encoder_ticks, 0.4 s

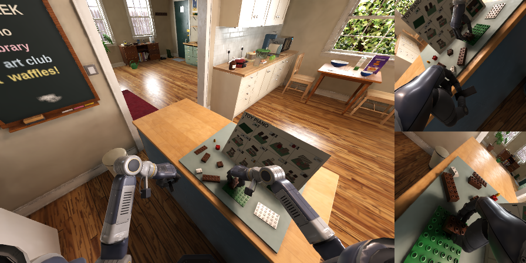R joints 78 37 -92 96 54 -59 -29, 455 -201 897, 2 0 -100, 74 67 1, 25, tips 14 26 124, 23 65 124, 6 66 123, -10 43 56, -22 42 51. L joints 25 14 -25 108 39 -98 -49, 411 119 975, 1 0 -100, -46 89 0, 4, tips 18 -33 107, 19 -59 108, 6 -45 63, -10 -43 56, -22 -42 51. Torso joints 685. Base. Camera 111 0 1555, 75 -1 -66, -1 -100 0
2932,2471,997,3143,2659,1375,1721,25,14,26,124,23,65,124,6,66,123,-10,43,56,-22,42,51,2336,2209,1759,3280,2489,927,1493,4,18,-33,107,19,-59,108,6,-45,63,-10,-43,56,-22,-42,51,685,0,0,2048

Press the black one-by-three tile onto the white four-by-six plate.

2931,2474,998,3147,2662,1361,1724,10,20,67,105,21,46,117,5,48,116,-11,42,56,-21,41,52,2335,2212,1759,3282,2491,924,1497,0,17,-37,104,20,-51,104,6,-45,63,-10,-43,56,-21,-42,51,684,0,0,2048
